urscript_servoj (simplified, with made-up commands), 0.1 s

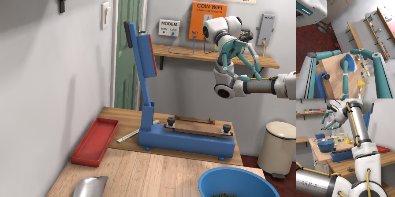R joints 80 25 -24 123 134 -80 44, 361 88 260, -54 78 -30, 64 62 45, 34, tips 0 -23 199, 21 11 200, -21 11 200. Torso joints 168. Camera 439 1080 545, 23 -89 -39, -96 -28 8
servoj([1.4043, 0.4319, -0.4111, 2.1478, 2.3397, -1.4035, 0.7748])
rq_move(205)
set_thumb([0.000, -0.023, 0.199])
set_index([0.021, 0.011, 0.200])
set_middle([-0.021, 0.011, 0.200])
set_torso([0.168])

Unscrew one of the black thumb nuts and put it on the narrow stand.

servoj([1.5568, 0.4043, -0.5386, 2.1714, 2.2890, -1.3804, 0.5620])
rq_move(206)
set_thumb([0.000, -0.024, 0.200])
